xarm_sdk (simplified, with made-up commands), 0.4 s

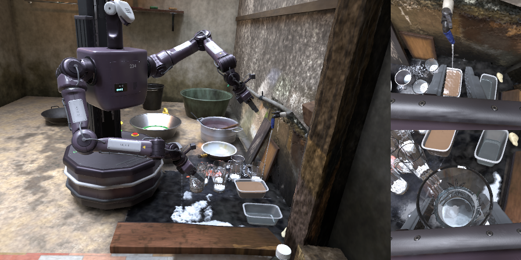R 469 165 229, 29 64 -71, 91 -41 0, 80. L 547 487 525, 41 53 -74, 78 -62 -1, 30. Camera 1195 -700 895, -62 70 -36, 74 68 6
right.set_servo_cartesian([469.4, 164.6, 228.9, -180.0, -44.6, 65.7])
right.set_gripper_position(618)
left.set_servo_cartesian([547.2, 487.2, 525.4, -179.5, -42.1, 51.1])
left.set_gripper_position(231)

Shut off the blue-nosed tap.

right.set_servo_cartesian([468.2, 163.0, 227.2, -179.7, -45.0, 64.3])
right.set_gripper_position(541)
left.set_servo_cartesian([583.6, 540.7, 537.4, -180.0, -40.5, 67.5])
